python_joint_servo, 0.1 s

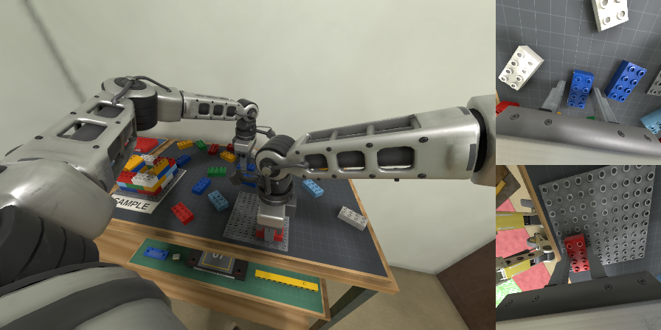R joints 111 -13 -112 87 -67 66 -18, 336 129 44, 2 -1 -100, 94 34 1, 30. L joints 102 45 -117 72 -76 76 -51, 534 330 30, 0 0 -100, -96 -28 0, 48. Torso joints 317. Base. Camera 114 48 405, 67 44 -59, 55 -84 0
right.servo_j([1.935, -0.235, -1.960, 1.520, -1.175, 1.155, -0.320])
right.gripper.move(0.030)
left.servo_j([1.780, 0.792, -2.041, 1.262, -1.327, 1.319, -0.885])
left.gripper.move(0.048)
torso.move(0.317)
base.move(0.000, 0.000, 0.000)

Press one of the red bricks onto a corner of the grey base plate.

right.servo_j([1.947, -0.240, -1.955, 1.521, -1.175, 1.162, -0.312])
right.gripper.move(0.020)
left.servo_j([1.780, 0.792, -2.041, 1.261, -1.327, 1.319, -0.886])
